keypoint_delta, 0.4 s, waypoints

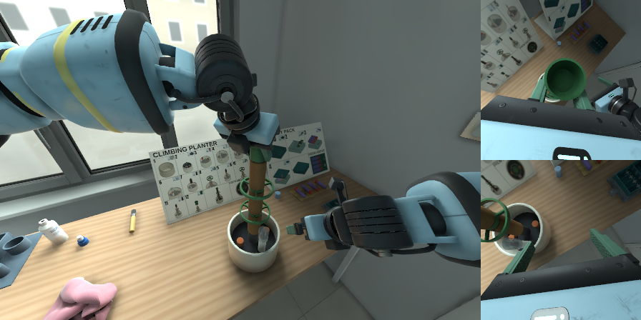R 191 383 279, -7 83 56, 99 0 12, 108. L 42 184 337, 31 82 49, 85 -1 -53, 41. Base. Camera 568, 0 52 86, 100 0 0

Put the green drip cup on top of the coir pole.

R500500500 L500500500514501492486501510 B500500500
